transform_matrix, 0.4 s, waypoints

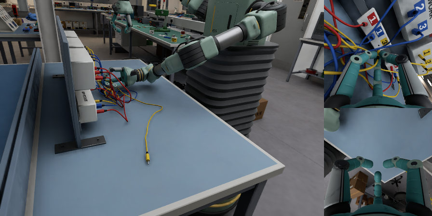R 511 -276 230, 0 0 -100, 28 -96 0, 26, tips 0 -21 132, 18 11 133, -18 10 133. L 672 -47 61, 100 6 -4, 4 0 100, 3, tips 0 11 147, 8 -5 147, -6 -5 146. Base. Camera 839 827 384, -42 -78 -46, -90 44 8
right matrix: 0.959 0.283 0.004 0.511 0.283 -0.959 -0.002 -0.276 0.004 0.003 -1.000 0.230; gripper: 0.026; thumb: 0.000 -0.021 0.132; index: 0.018 0.011 0.133; middle: -0.018 0.010 0.133
left matrix: -0.058 0.045 0.997 0.672 0.998 0.004 0.058 -0.047 -0.002 0.999 -0.045 0.061; gripper: 0.003; thumb: 0.000 0.011 0.147; index: 0.008 -0.005 0.147; middle: -0.006 -0.005 0.146
base: 0.000 0.000 0.000

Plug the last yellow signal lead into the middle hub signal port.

right matrix: 0.960 0.281 0.004 0.512 0.281 -0.960 -0.003 -0.276 0.003 0.004 -1.000 0.230; gripper: 0.027; thumb: 0.000 -0.022 0.132
left matrix: -0.056 0.050 0.997 0.688 0.998 0.004 0.056 -0.047 -0.001 0.999 -0.050 0.057; gripper: 0.000; thumb: 0.000 -0.001 0.142; index: -0.005 0.003 0.139; middle: 0.005 0.003 0.139
